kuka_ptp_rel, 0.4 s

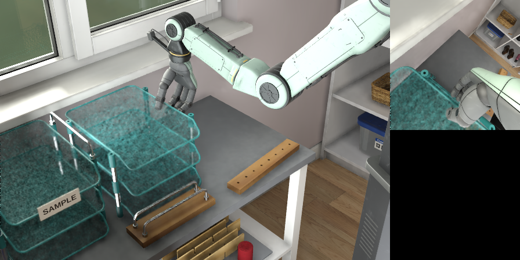R joints -32 34 75 2 -106 95, 591 371 202, -25 58 -78, 38 -68 -63, 29, tips 20 31 149, 27 80 150, 6 79 149, -16 76 145. Torso joints 713. Base. Camera -743 680 1032, 79 -24 -56, -31 -95 -3

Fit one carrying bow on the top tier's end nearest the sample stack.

PTP_REL {A1 0.00, A2 0.77, A3 1.95, A4 0.02, A5 -2.72, A6 0.08}
GRIP(27.7)
SET_thumb({thumb_x 0.0, thumb_y 1.1, thumb_z 0.0})
SET_ring({ring_x 0.0, ring_y 1.8, ring_z 0.0})
